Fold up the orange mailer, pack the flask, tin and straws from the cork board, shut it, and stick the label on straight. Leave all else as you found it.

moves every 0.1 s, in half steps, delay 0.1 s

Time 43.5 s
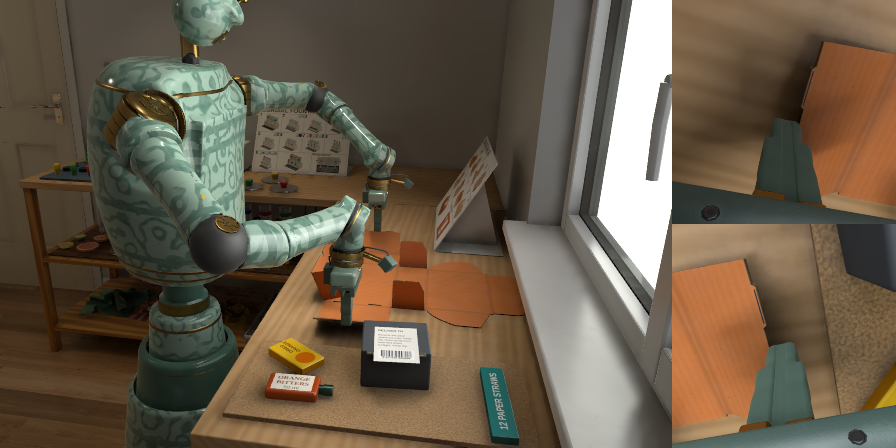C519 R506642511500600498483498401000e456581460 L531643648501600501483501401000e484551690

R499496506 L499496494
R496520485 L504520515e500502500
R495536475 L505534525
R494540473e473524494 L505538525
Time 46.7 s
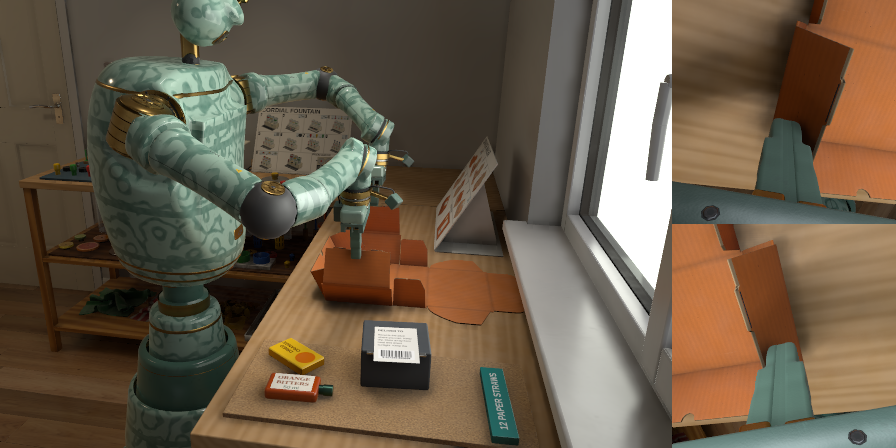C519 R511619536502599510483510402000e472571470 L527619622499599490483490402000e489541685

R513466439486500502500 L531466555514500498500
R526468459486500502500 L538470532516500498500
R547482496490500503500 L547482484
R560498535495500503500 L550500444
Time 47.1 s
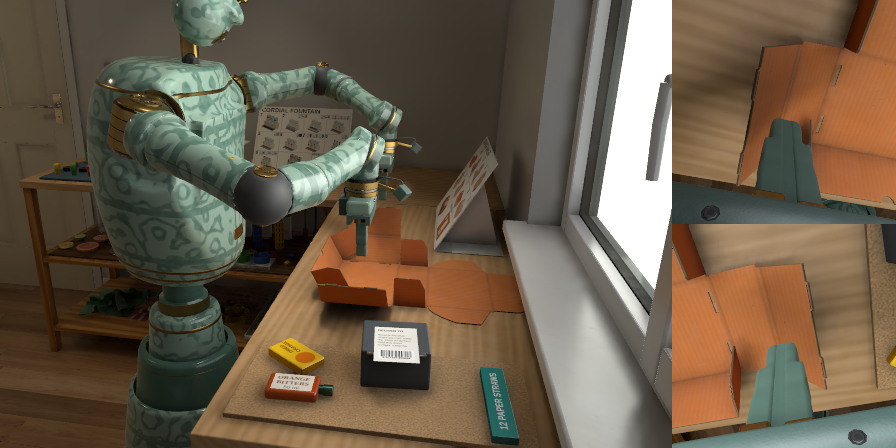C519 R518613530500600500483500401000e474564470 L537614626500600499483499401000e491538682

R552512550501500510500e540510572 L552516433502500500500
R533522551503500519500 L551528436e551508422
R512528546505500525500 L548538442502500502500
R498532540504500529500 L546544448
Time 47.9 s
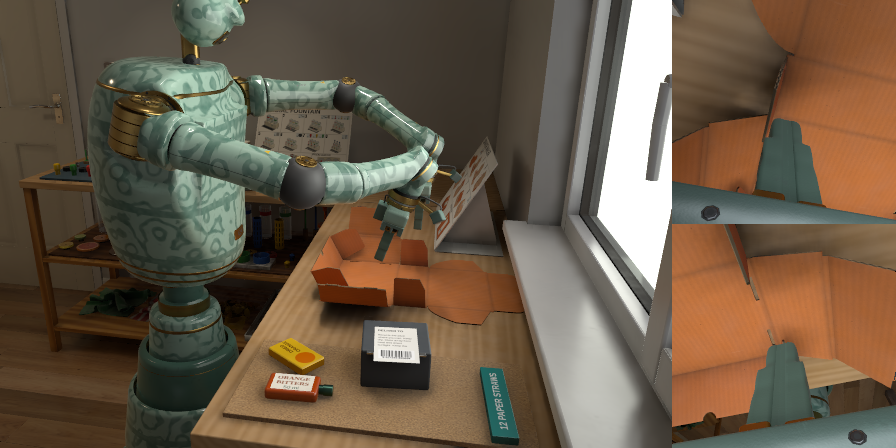C519 R524624546466594506483500401000e485567499 L555628605496600501483500401000e507547652

hold
L498500500500500500500
hold
hold
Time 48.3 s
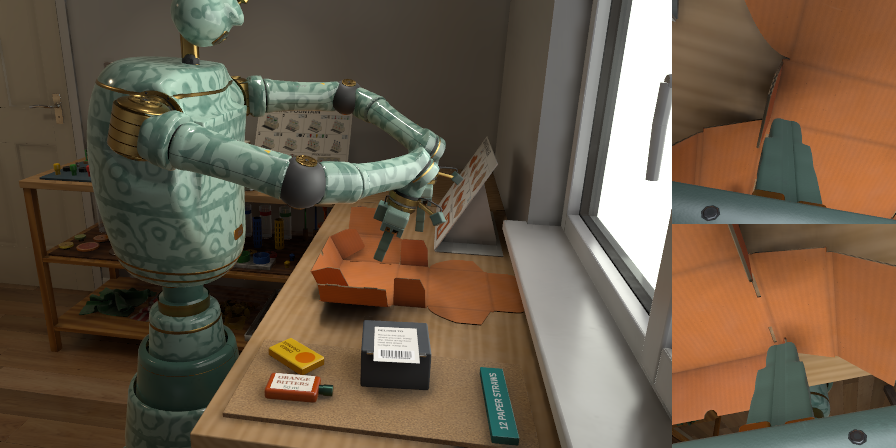C519 R524623546466594506483500401000e485567499 L555628605496600501483500401000e507547652

hold
hold
L500498502
hold
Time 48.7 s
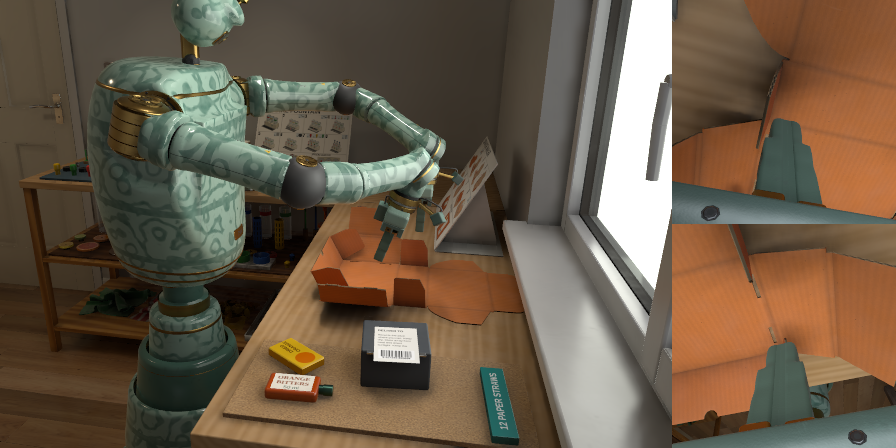C519 R524623546466594506483500401000e485567499 L555628605497600501483500401000e507547652

hold
R498498500
hold
hold
L498500502500500500536
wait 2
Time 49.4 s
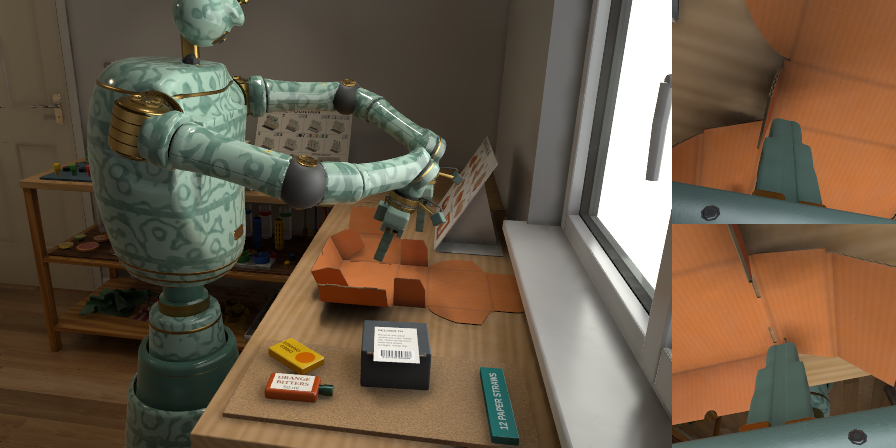C519 R524623546466594506483500401000e485567498 L555628605497600501483500401012e507547652

hold
hold
hold
L499508504
L502528514
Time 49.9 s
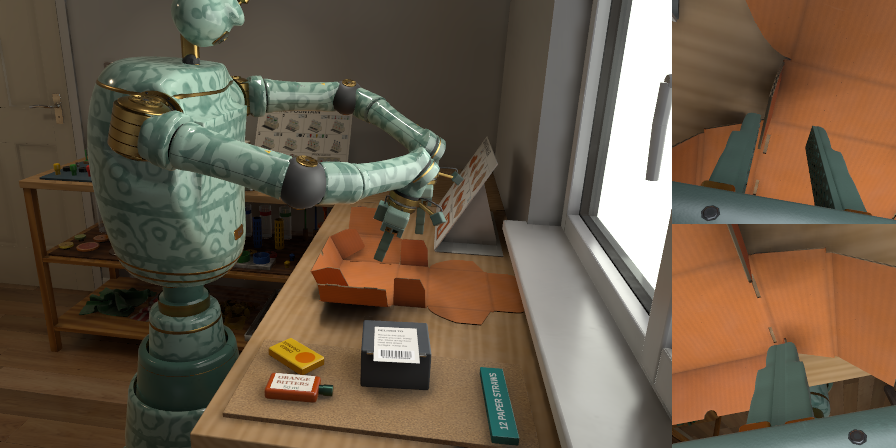C519 R524623546466594506483500401000e485567498 L555629606497600501483500401036e507548652

L502542516500498500500
L502548512
L499550506
L497550504
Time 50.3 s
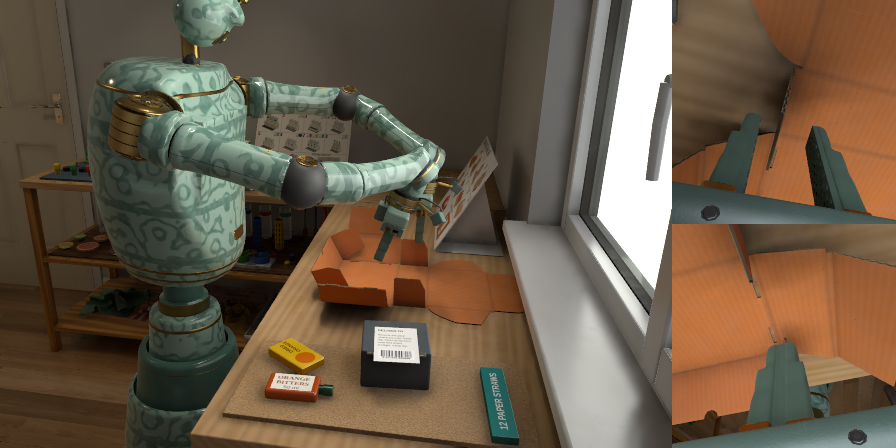C519 R524623546466594506483500401000e485567498 L555638608496600501484500401036e507554651

L498536500
L500516500
L500502500
hold
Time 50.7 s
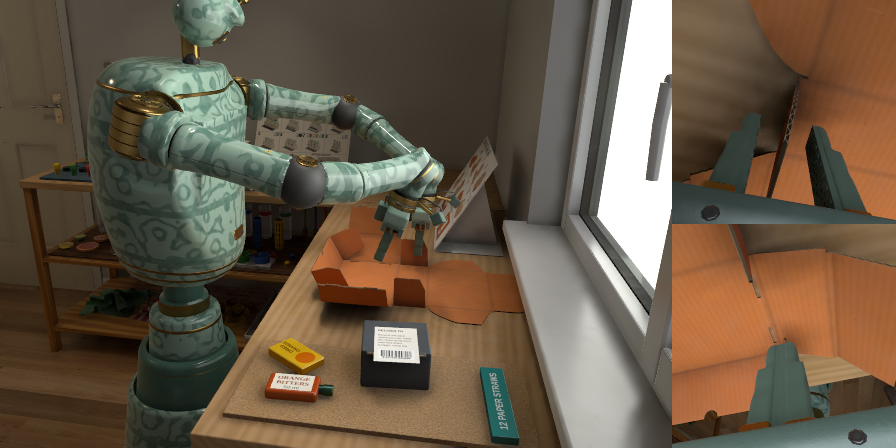C519 R524623546466594506483500401000e485567498 L555644608496600501484500401036e507557650

hold
L498498498500500500464
L499498494
L499498492
L499498494
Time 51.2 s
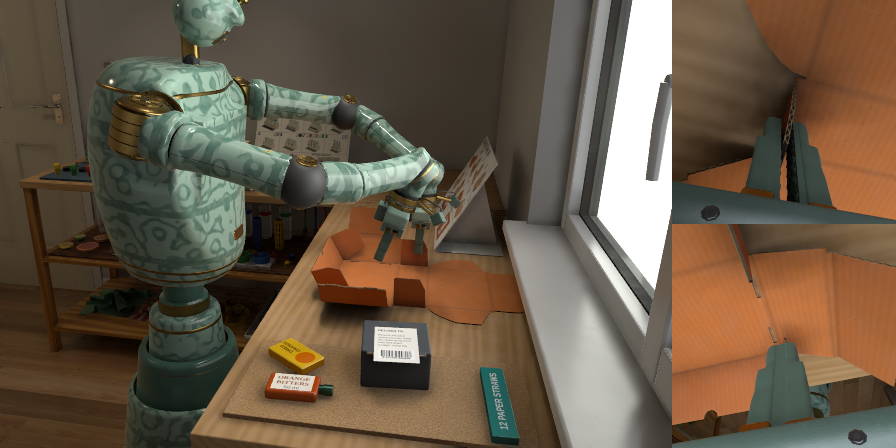C519 R524623546466594506483500401000e485567498 L555644607496600501484500401002e507557649

L499498496
L496498499500500498500
L479496503499500492500
L460494509498500488500
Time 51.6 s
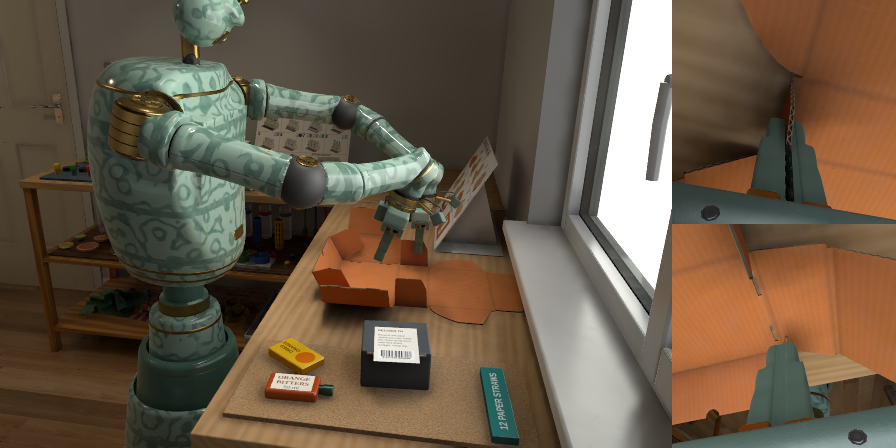C519 R524623546466594506483500401000e485567498 L552644607501600500484500401002e507556652

L448494511498500486500e486470555
L448494509499500482500
L454494508497502475500
L458494508494502469500
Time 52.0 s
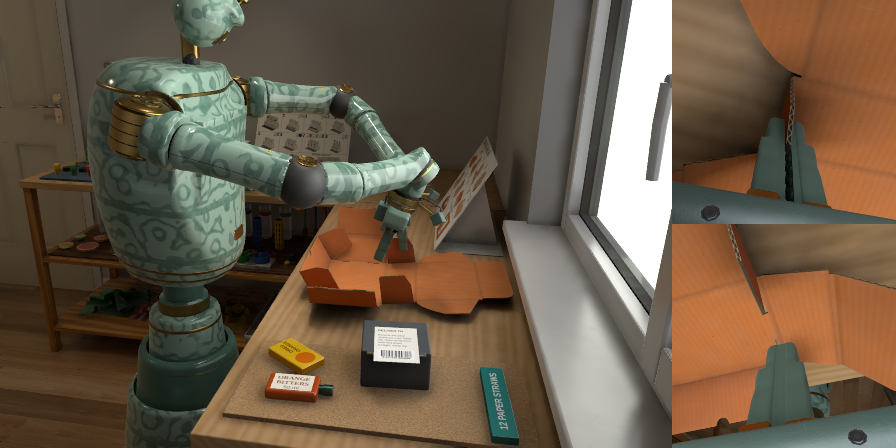C519 R524623546466594506483500401000e485567498 L543642609517599498484501401002e503550663

L465494507493502463500
L473494506495500461500
L479498505496500459500
L481500503494502459500
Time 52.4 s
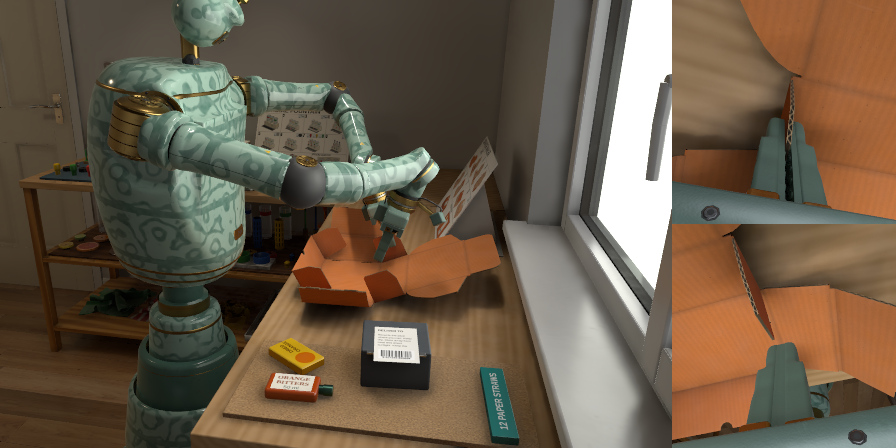C519 R524623546466594506483500401000e485567498 L537639610546589493484500401002e498551673

L479502505496502459500
L481504505495500463500
L490506503497500479500
hold
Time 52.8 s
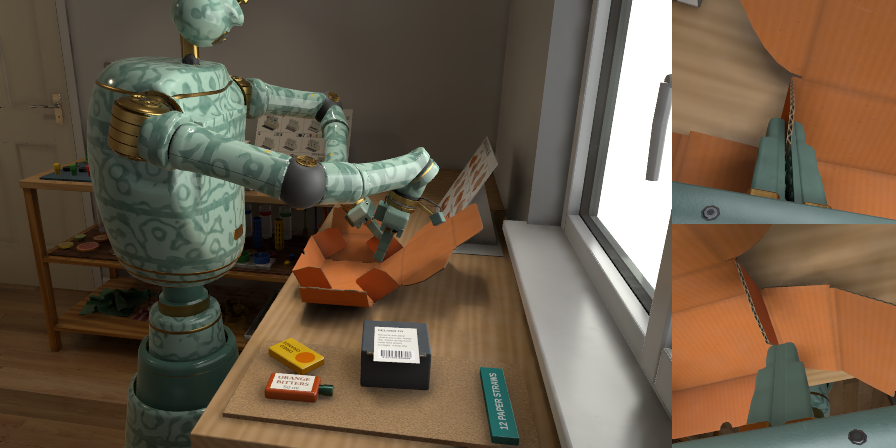C519 R523623546466594506483500401000e485567498 L534638610564576489484499401002e493559679

R500500498
hold
R500500500500500500536
hold
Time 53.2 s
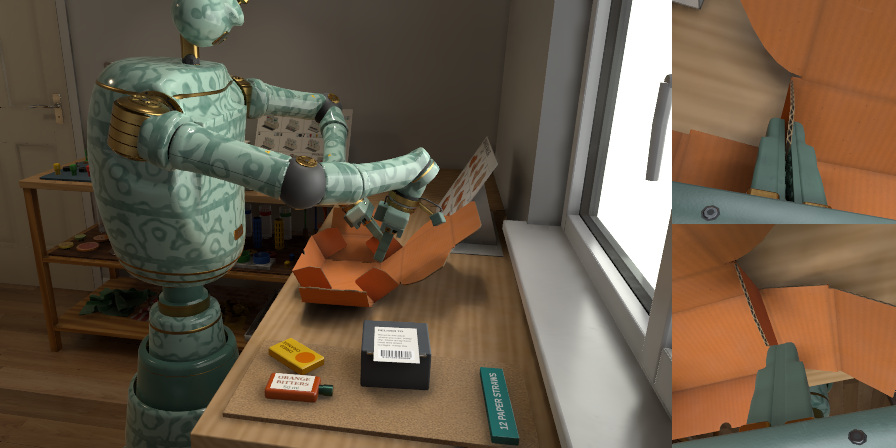C519 R524623546466594506483500401030e485567498 L534638610564576489484499401002e493559679

hold
hold
R500502502
R500518512500498500500
R499536520500496500500
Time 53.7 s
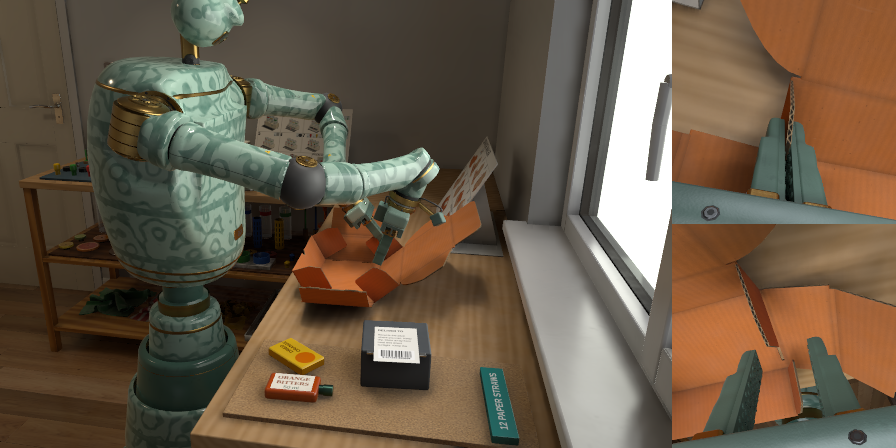C519 R524624546466594506483500401036e485568500 L534638610564576489484499401002e493559679

R495546520 L500508502
R490548513500498500500
R485550506 L500508502502500500500
R485544504
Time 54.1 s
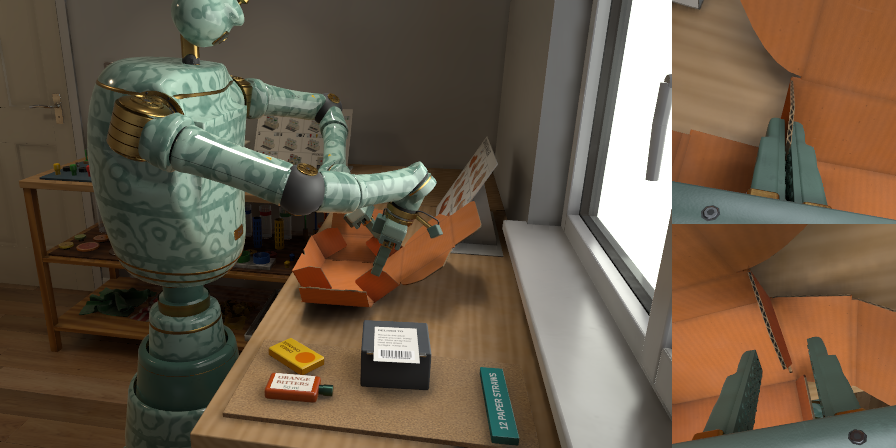C519 R522634550466594505485500401036e484574504 L534638610564576489484499401002e493559679

R490526503
hold
hold
hold
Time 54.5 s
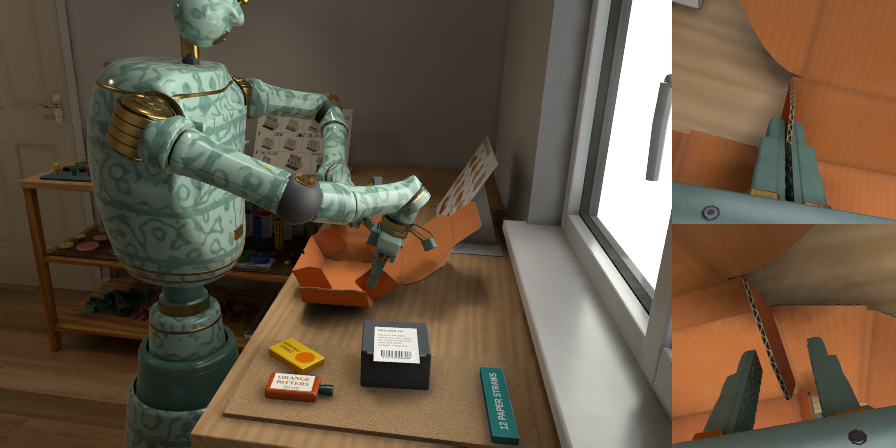C519 R520639550466594505485500401036e483576504 L534638610564576489484499401002e493559679

hold
R500500500
R502500498
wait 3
R499500504500500500464
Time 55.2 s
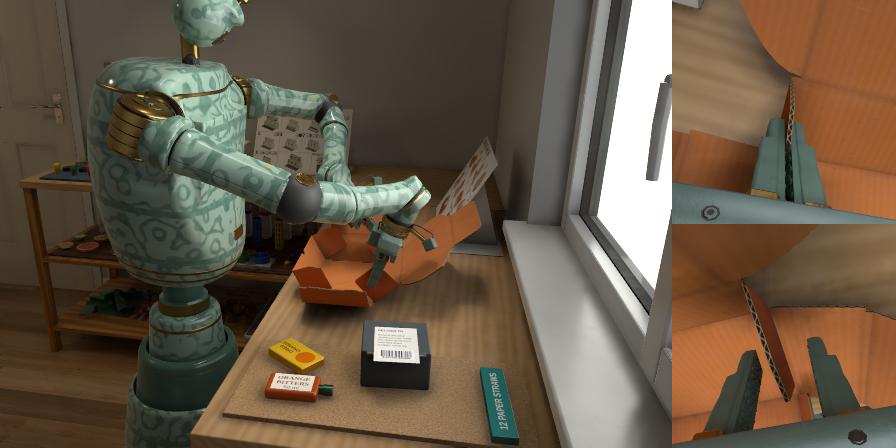C519 R521639550466594505485500401036e483576504 L534638610564576489484499401002e493559679

R501500506
R501500506
R500500500
R500500500
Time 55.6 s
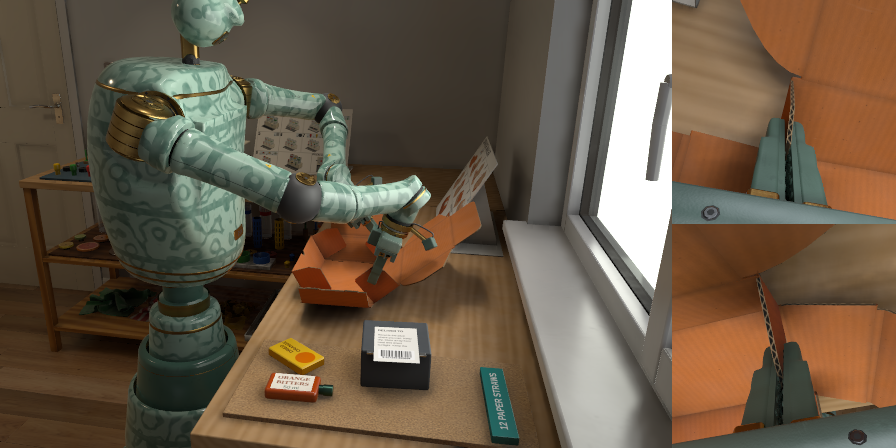C519 R521639551466594505485500401002e483576505 L534638610564576488483499401002e493559679

hold
hold
R500500500500500498500 L500500500500500500500
hold
hold
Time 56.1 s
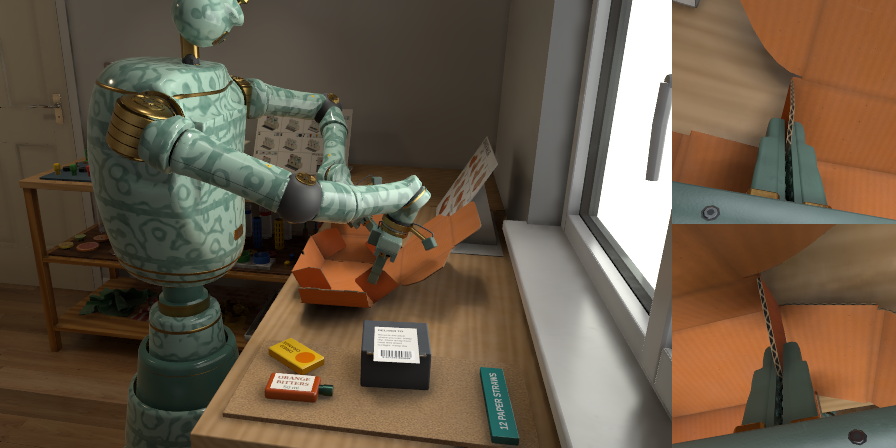C519 R521639551466594505486500401002e483576505 L534638610563576488483498401002e493559679

hold
L500500502500500500540
hold
hold
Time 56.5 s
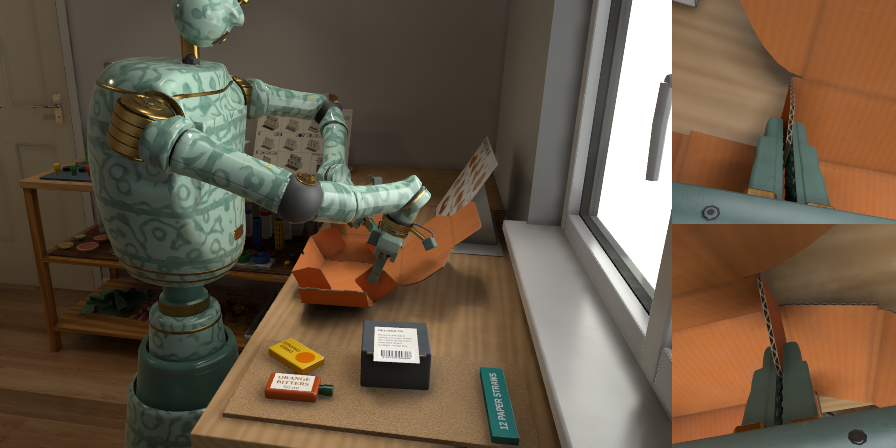C519 R521639551466594505486500401002e483576505 L534638610563576488483498401035e493559679

hold
L498490502503498505500
L491470507506498517500
L481454509506498529500
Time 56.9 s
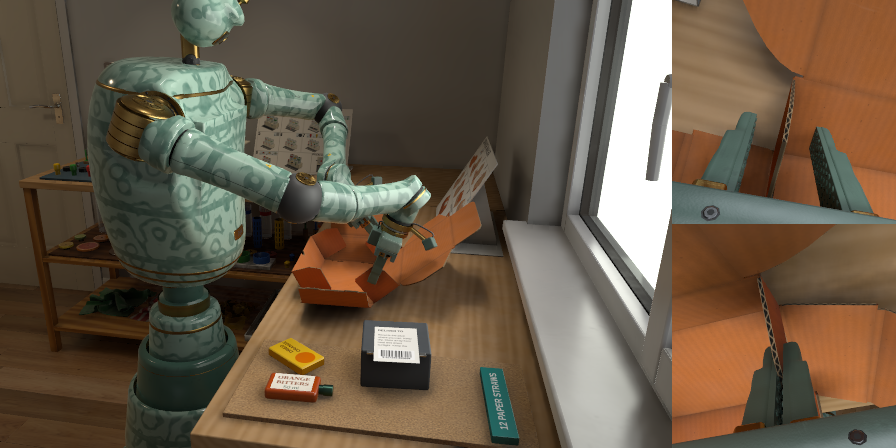C519 R521639551466594505486500401002e483576505 L533637610561579490484499401042e493556680

L471448508505498533500
R498500500499500492500 L460454509505500533500e499444504
R490504501497500475500 L448474511504500531500
R484506502495500463500 L438492513504500527500
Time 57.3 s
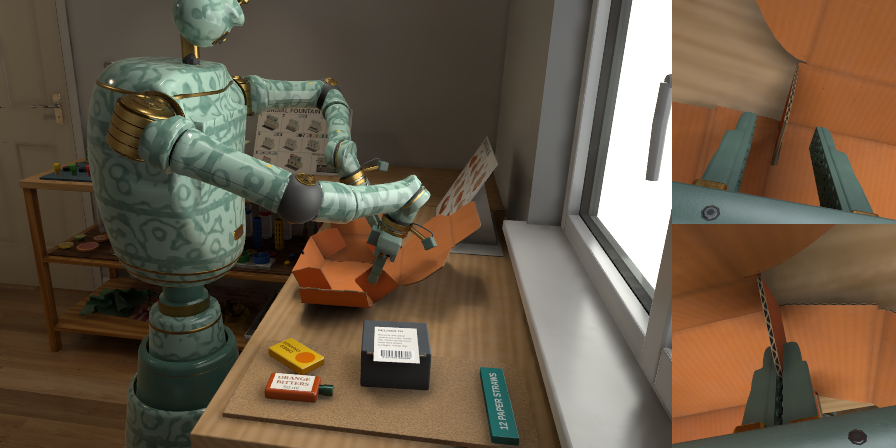C519 R521639551470595505486500401002e482577500 L526627613541591493485500401042e492546682

R480508501494500459500 L435502515505500525500
R479510503494500459500 L435504515503500523500
R481512503494500459500 L435504515503500523500
R481514503494500459500 L444504512503500521500
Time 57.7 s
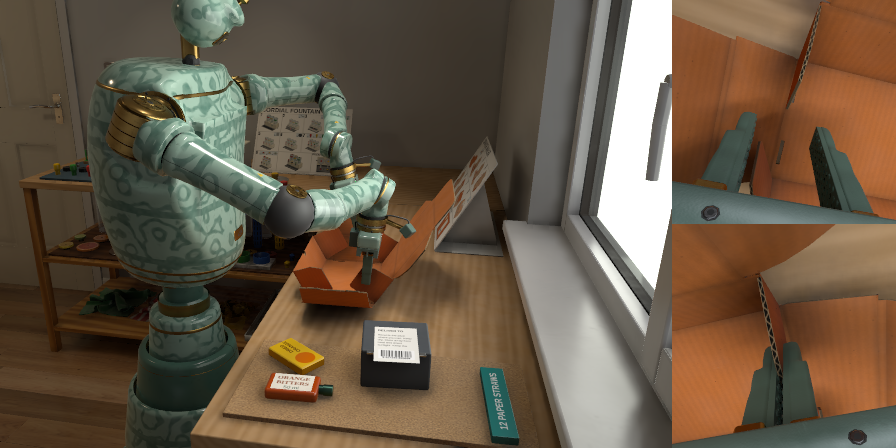C519 R517641552501600500485500401002e478580490 L512627616525597496485499401042e490544685

R482516501494500459500 L471502506
R484516502494500459500 L492500501
R486518502493500461500
R488514502494498469500
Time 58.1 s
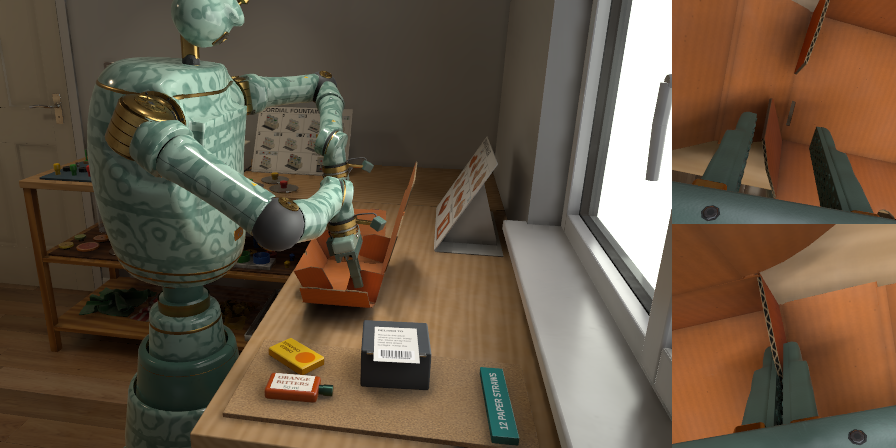C519 R513643552533594495485500401002e474585486 L507628617518598497485500401042e489544685

R492508501498498484500
R498504500
hold
hold
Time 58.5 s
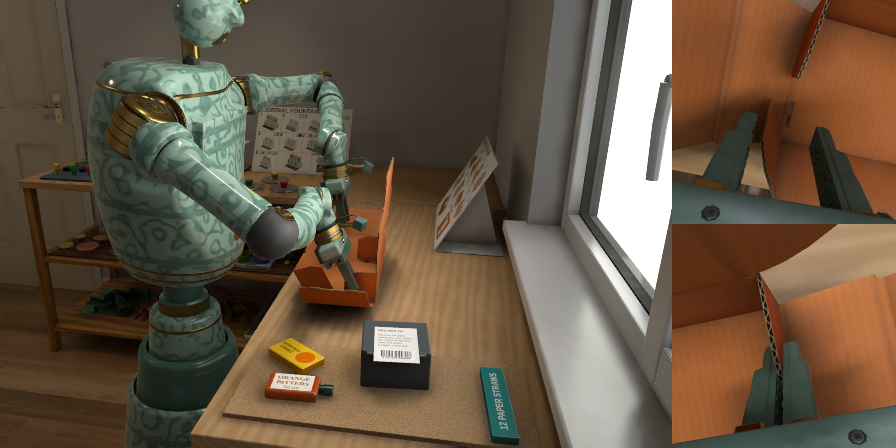C519 R512645553543590494486500401002e473587486 L507628617518598497485500401042e489544685

R500502500500502500500
hold
R500502500500500500500 L500500500
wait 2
L506528497499500490500
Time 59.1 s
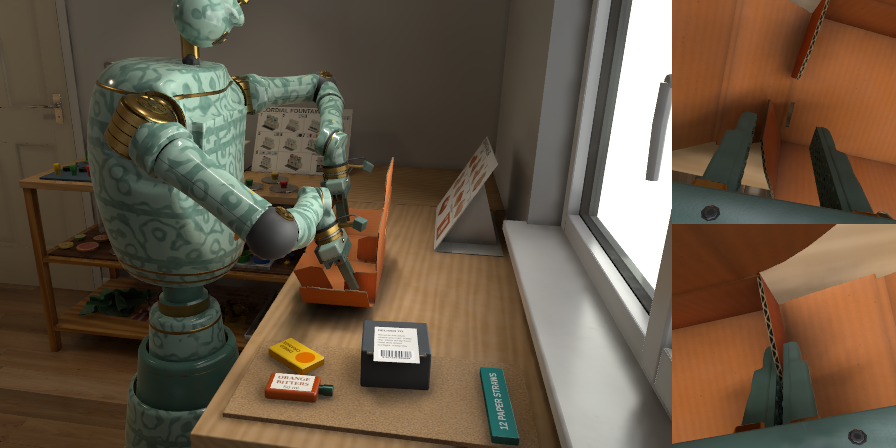C519 R512645553543590494485500401002e473587486 L507628617518598497485500401042e489544685

L511556493499500478500
L509566495498502471500
L504564499496502471500
L500558500495500477500
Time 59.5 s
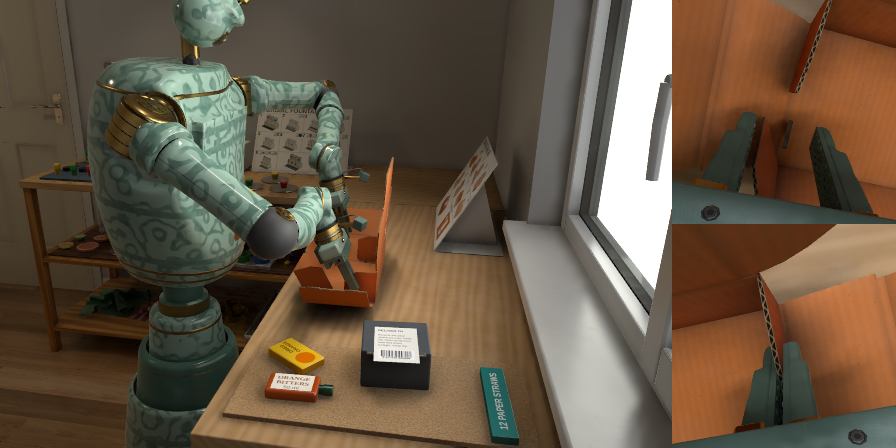C519 R512645553543590494485500401002e473587486 L509641616535593495484501401042e490555683

L500548500496500485500e488550500
L502540498e490540499
L502532498e497526495
L508520497500500498500e503512492
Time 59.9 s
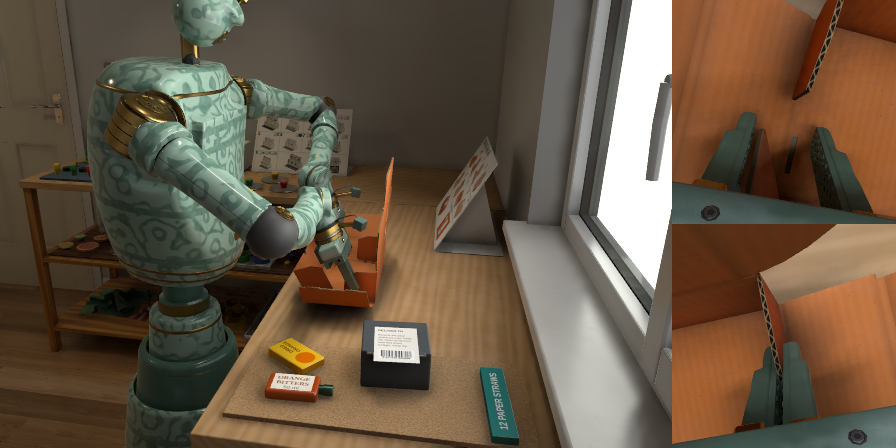C519 R512645553543590494485500401002e473586486 L510649616541591494484500401042e489563683

L515514496e507504491
L521514495
L521514495
L521514493
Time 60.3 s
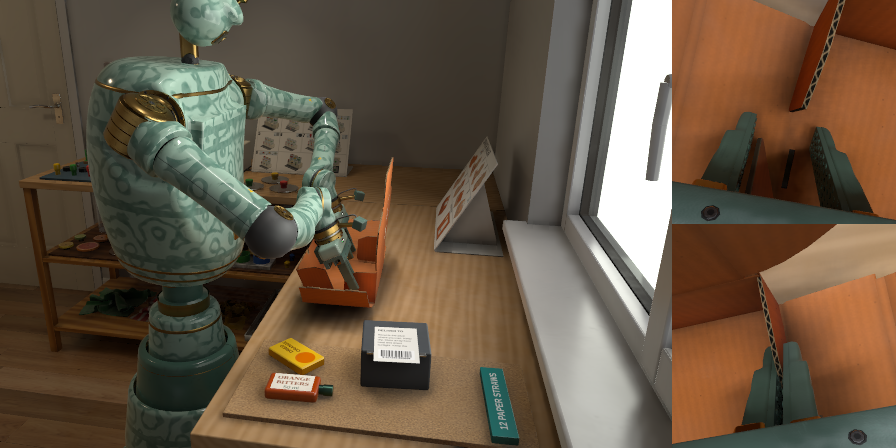C519 R512645553543590494485500401002e473586486 L513650615540591494484500401042e491562681

L521514493
L521516495
L519514495
hold
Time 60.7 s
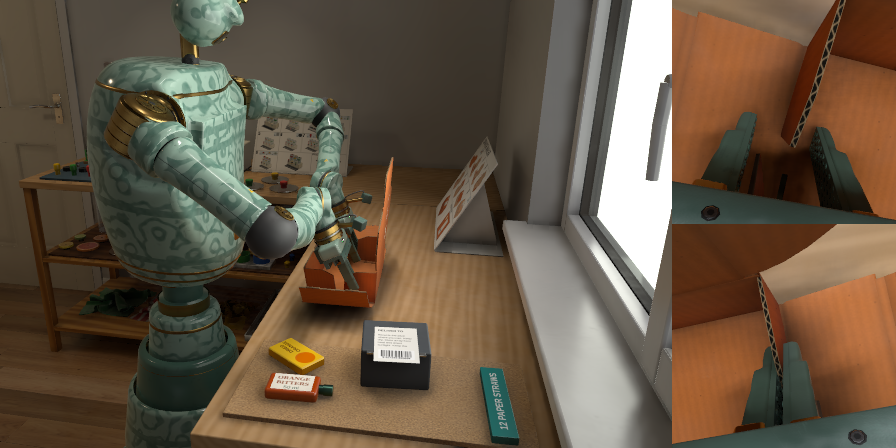C519 R512645553543590494485500401002e473586486 L518651614540591494484500401042e492563679

L502508498
hold
hold
L498508500498500498460
